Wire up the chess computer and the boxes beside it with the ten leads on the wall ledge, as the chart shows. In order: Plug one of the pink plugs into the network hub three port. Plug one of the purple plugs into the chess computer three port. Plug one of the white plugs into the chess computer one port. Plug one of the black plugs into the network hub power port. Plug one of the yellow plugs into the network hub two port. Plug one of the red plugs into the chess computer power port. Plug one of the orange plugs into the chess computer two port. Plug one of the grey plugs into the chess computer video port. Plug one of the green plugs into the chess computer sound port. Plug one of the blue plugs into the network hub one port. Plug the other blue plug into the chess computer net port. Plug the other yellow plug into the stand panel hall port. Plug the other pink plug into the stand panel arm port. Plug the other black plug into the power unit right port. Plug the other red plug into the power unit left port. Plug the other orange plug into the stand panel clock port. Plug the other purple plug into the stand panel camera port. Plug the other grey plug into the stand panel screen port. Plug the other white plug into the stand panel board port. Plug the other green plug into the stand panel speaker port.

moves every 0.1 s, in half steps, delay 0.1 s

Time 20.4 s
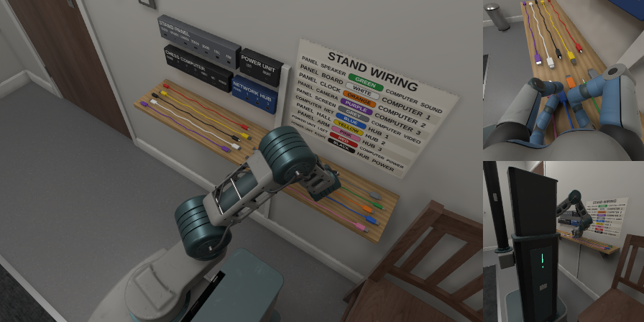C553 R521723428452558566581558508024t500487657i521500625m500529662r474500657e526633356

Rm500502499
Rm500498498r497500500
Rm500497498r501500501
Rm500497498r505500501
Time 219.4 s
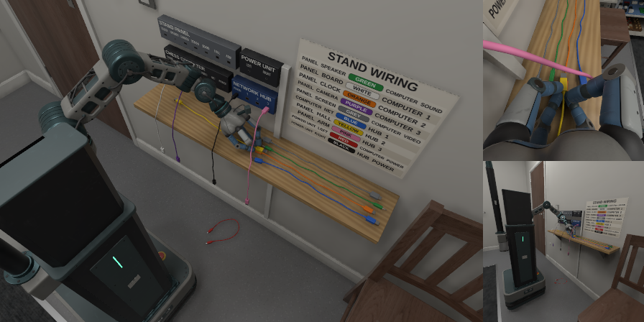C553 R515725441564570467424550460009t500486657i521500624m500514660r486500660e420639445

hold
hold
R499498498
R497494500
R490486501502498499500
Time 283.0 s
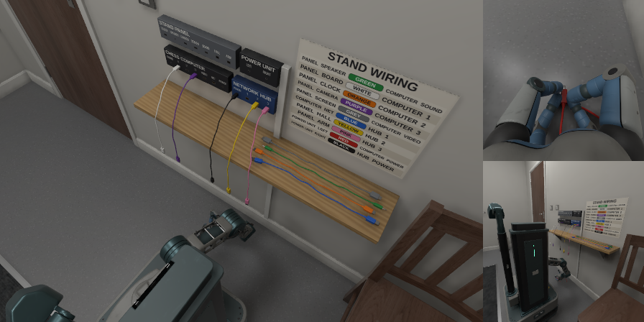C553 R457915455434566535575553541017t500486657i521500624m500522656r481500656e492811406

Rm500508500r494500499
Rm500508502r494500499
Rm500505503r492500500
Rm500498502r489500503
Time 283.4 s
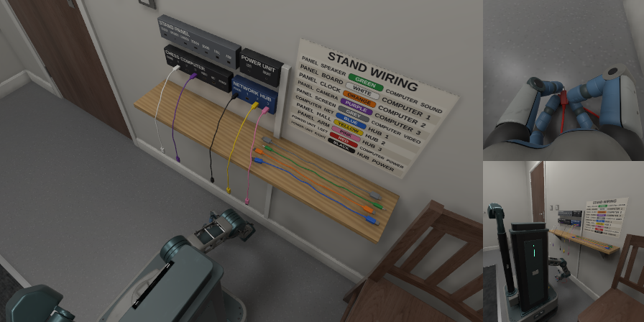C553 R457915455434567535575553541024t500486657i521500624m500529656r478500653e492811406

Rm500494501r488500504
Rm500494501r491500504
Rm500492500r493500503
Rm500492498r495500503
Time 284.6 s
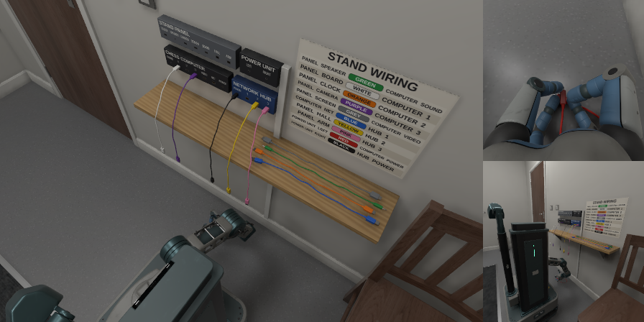C553 R457915455434567535575553541021t500486657i521500624m500526657r477500655e492810406

R502496499m500499500r486500504
R506496495m500496499r486500504
R511500491m500495499r487500503
R515502490m500497499r491500502
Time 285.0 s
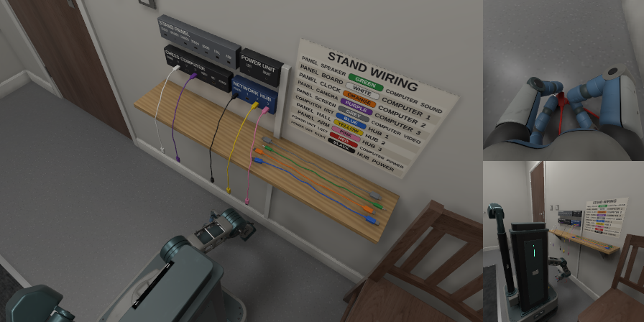C553 R458914455434567535575553540023t500486657i521500624m500528658r470500657e493809406

R519500492r504500500
R518504493500498500500m500500499r510500499
R510510494m500501500r510500499
R506512498r507500499
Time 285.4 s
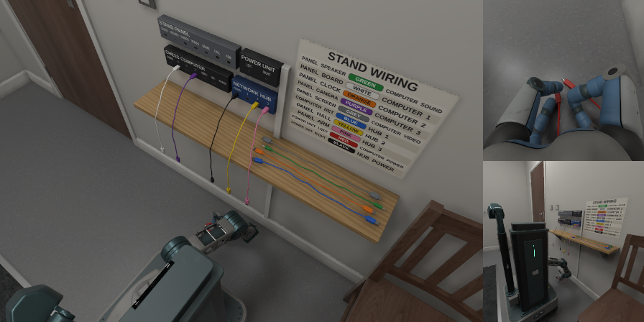C553 R461915453434567535574553541020t500486657i521500624m500525657r467500659e495811403

R503510500r505500499
R500508500r504500499
Rr502500499
Rr500500499
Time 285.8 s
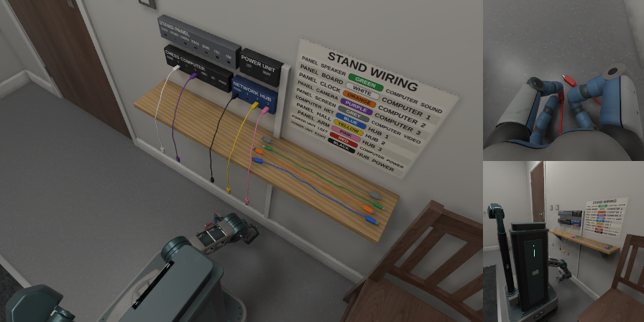C553 R462917452434567534574553541021t500486657i521500624m500526657r474500657e494813402

Rr499500500
Rm500494501r506500501
hold
Rm500493500
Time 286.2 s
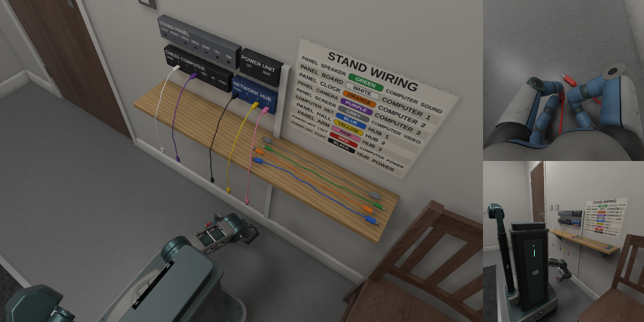C553 R462917452434567534574553541019t500486657i521500624m500523658r477500658e494814402

Rr504500500
Rm500496499r504500499
Rm500494498r506500499
Rm500493497r507500498
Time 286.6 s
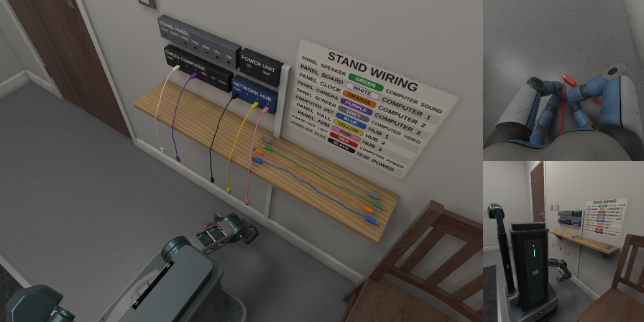C553 R462917452434567534574553541015t500486657i521500624m500520658r480500658e494814402

Rm500492496r508500497
Rm500491496r509500496
Rm500491496r509500495
hold
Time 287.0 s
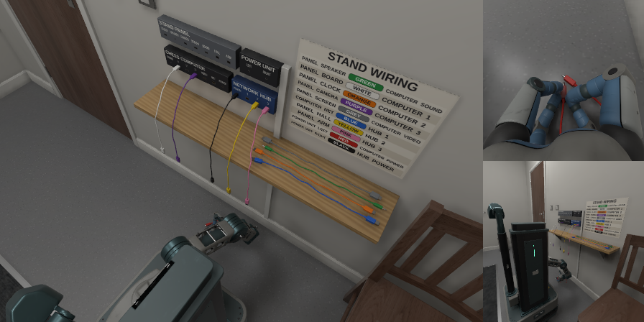C553 R462917452434567534574553541013t500486657i521500624m500518657r481500658e494814402

hold
Rm500506500r493500500
hold
Rm500506499r493500500
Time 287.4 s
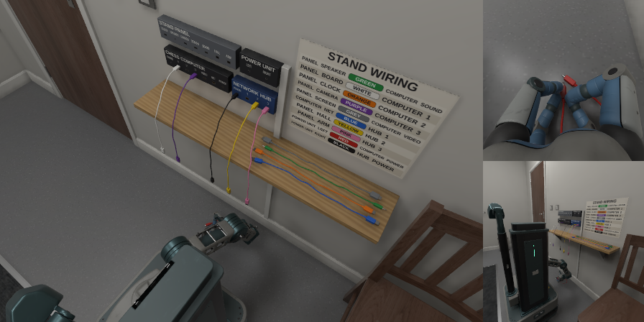C553 R462917452434567534574553541013t500486657i521500624m500518657r480500658e494814402

Rm500506500
Rm500503500r501500500
Rm500501501r502500500
hold
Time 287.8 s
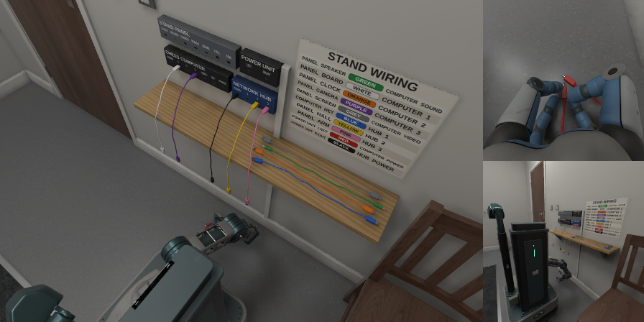C553 R462917452434567534574553541020t500486657i521500624m500525657r475500658e494814402

hold
Rm500499500
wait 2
R498494501
R498488501499500498500
R500480500498500494500
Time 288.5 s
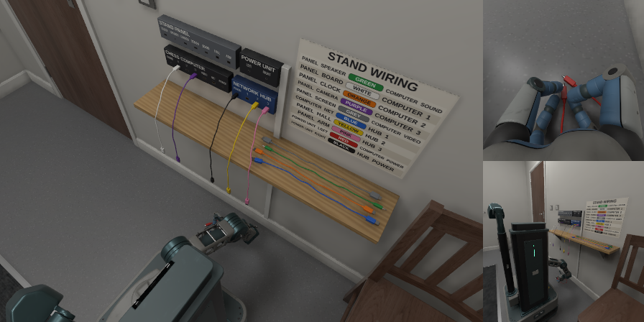C553 R462916453434567534575552541020t500486657i521500624m500524657r476500658e494812403

R500474500495496491500
R498470501493490485500
R497472503491482479500
R497480505488474473500
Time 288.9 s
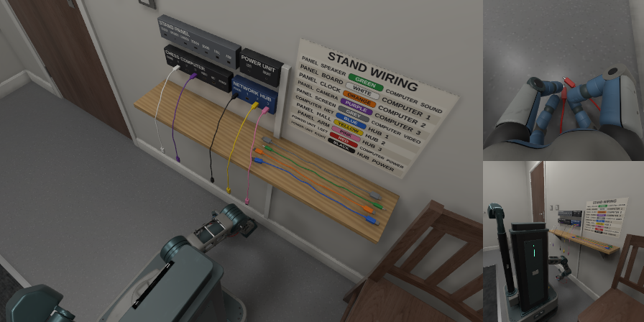C553 R462910453440575527577546544019t500486657i521500624m500524657r476500658e493798409

R497490505489466468500
R497494505490462464500
R497496505492460462500
R494498505494458461500e430456541
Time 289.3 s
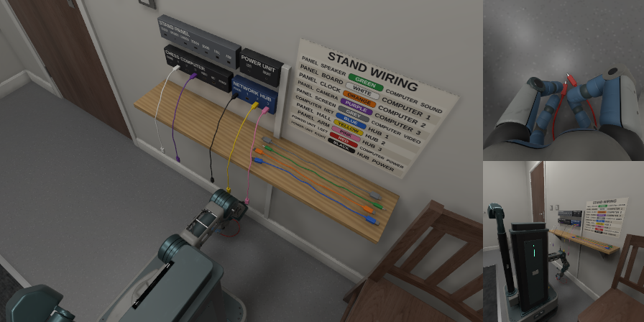C553 R462909453456589507573531561019t500486657i521500624m500524657r476500658e481787420

R494500502495458460500
R494500502501460460500
R494498502504460461500
R496498501505462465500
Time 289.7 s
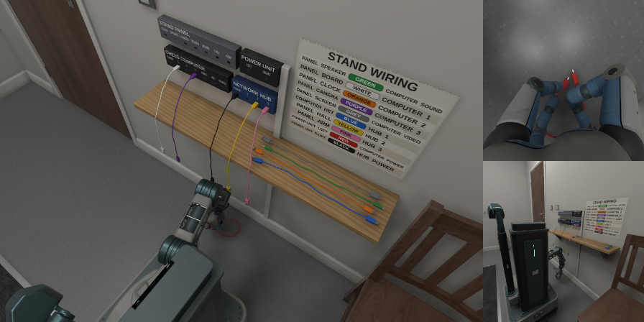C553 R461909453482598498558512581019t500486657i521500624m500524657r476500658e466779427

R496500501506468469500
R496502501505478478500
R497500500504486486500
R500500500502494493500
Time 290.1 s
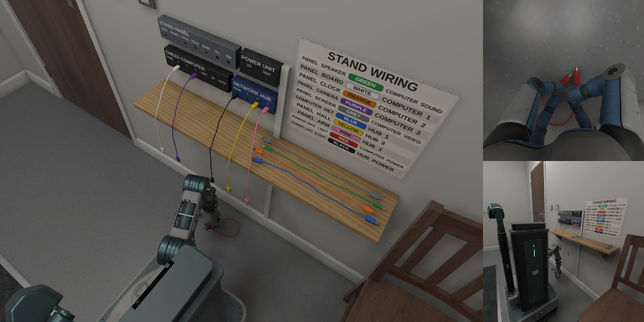C553 R461909453498600499544501590019t500486657i521500624m500524657r476500658e457776429

hold
hold
hold
Rt500499501i501500502m500501501r498500500
Rt500485505i515500518m500514504r482500505
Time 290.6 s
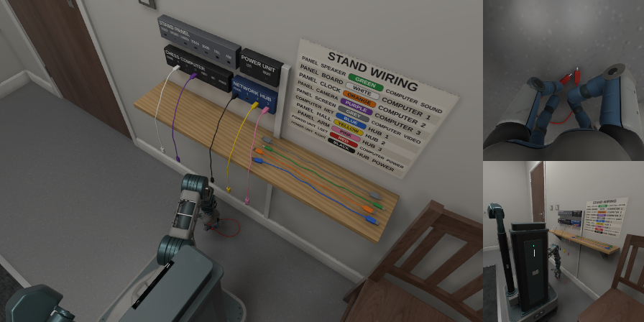C553 R461909453500600500543500590020t500485657i521500625m500524658r476500658e456776430

Rt500457508i551500532m500537506r451500505
Rt500444504i581500522m500556502r427500494
Rt500441495i578500503m500555496r421500477
Rt500461492i556500485r452500482
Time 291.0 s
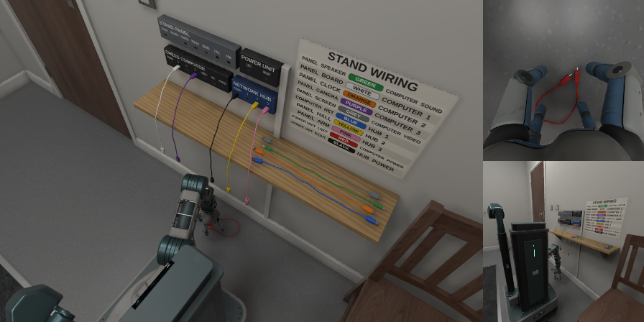C553 R461909453500600500543500590112t500436665i581500658m500567664r419500661e456776430

Ri528500484m500518495r477500487
Ri513500490r487500490
Rt500498499i507500494
Rt500508500m500493500
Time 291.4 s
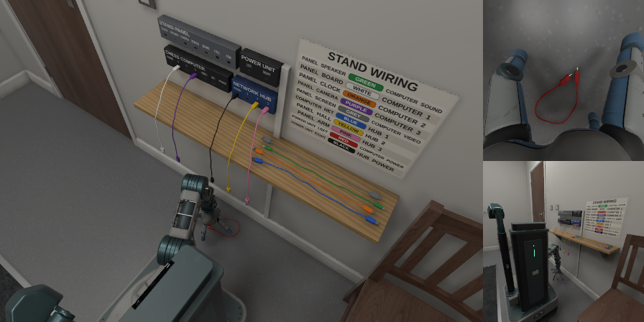C553 R461909453500600500543500590160t500407658i621500641m500593658r380500642e456776430

Rt500512500m500489500
Rt500511500m500489500
Rt500511500m500490499r499500499
Rt500511500m500490499
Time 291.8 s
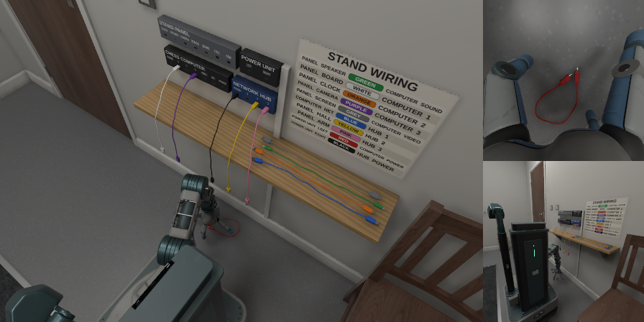C553 R461909453500600500543500590140t500421658i624500638m500580658r376500639e456776430

Rt500511499m500490499
Rt500511500m500489500
Rt500512500m500488500
Rt500512500m500488500
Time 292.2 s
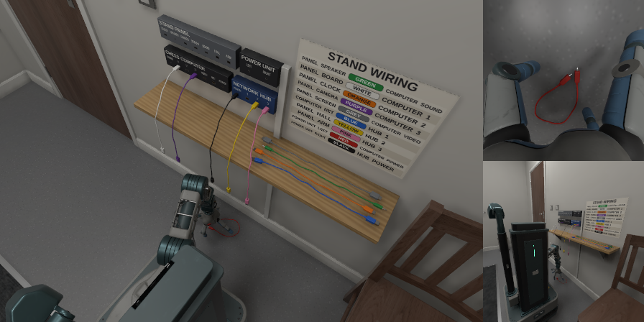C553 R461909453500600500543500590112t500436658i624500638m500567658r376500638e456776430

Rt500512500m500488500
Rt500512500m500488500
Rt500512496m500488500
Rt500512486m500488497
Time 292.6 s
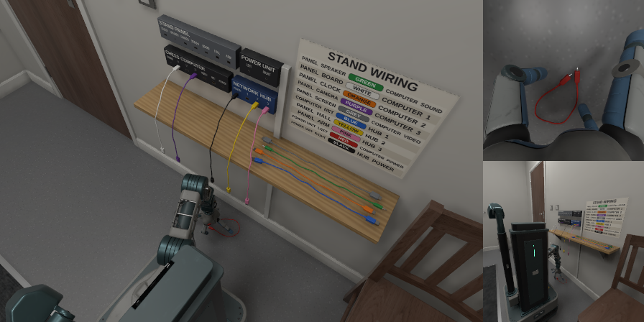C553 R461909453500600500543500590082t500452657i624500638m500553658r376500638e456776430

Rt500511479m500488488
Rt500512476m500488481
Rt500511484m500487474
Rt500511491m500489480
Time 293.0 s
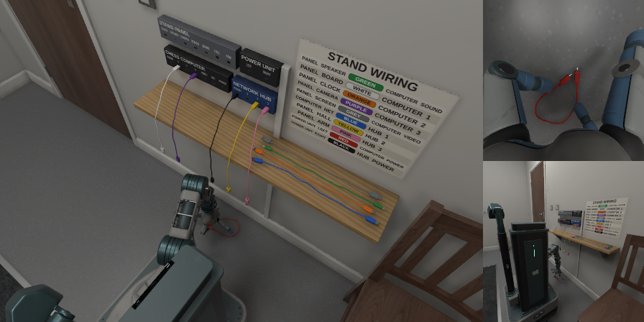C553 R461909453500600500543500590053t500467632i624500638m500539644r376500638e456776430

Rt500509497m500490488
Rm500491495
Rt500504500
Rm500494499
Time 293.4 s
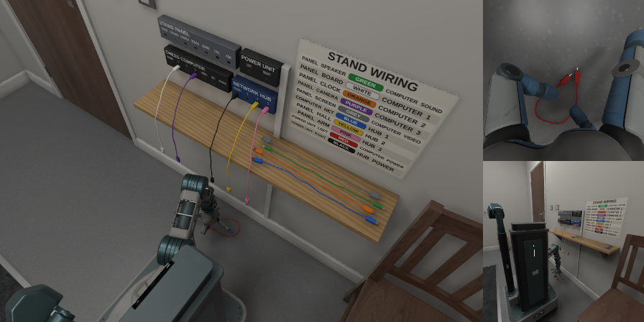C553 R461909453500600500543500590029t500477627i624500638m500525627r376500638e456776430

Rt500501500m500499500
Rt500503498i498500501m500496497r502500502
Rt500501500i500500499m500499500r500500499
Rt500502499i498500502m500497498r501500501
